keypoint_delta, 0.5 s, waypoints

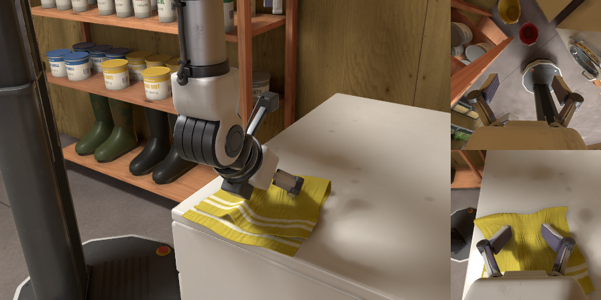R 62 391 659, 42 68 60, 82 -1 -57, 75. L 126 265 1430, 0 100 0, 16 0 -99, 96. Camera 1252, -2 44 90, 100 4 0

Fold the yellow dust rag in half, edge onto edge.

R524502492439499496457500555 L501501500
